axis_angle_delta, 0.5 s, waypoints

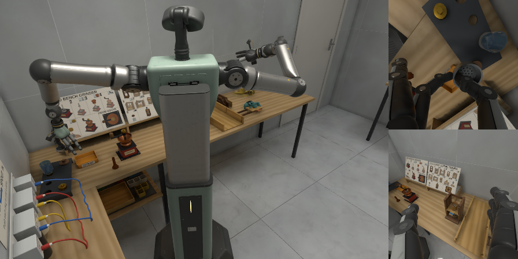R 522 -340 568, 51 79 -34, 85 -52 6, 126, tips 0 -75 145, 23 74 147, 0 74 147, -23 74 147. L 147 699 217, 1 7 -100, 34 94 7, 0, tips 0 10 144, 23 -86 142, 0 -6 146, -23 -87 141. Base. Camera -1010 5 997, 85 -4 -52, -6 -100 -3

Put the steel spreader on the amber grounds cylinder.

right position: 0.0 0.0 0.0; index: 0.0 0.0 0.0; middle: 0.0 0.0 0.0; ring: 0.0 0.0 0.0
left position: 3.1 -2.1 8.8; rotation: -0.05 0.02 -1.00 11.1; thumb: 0.0 -1.1 -0.5; index: 0.0 -0.1 -0.1; middle: 0.0 1.7 -0.8; ring: 0.0 0.0 0.0
base: 0.0 0.0 0.0
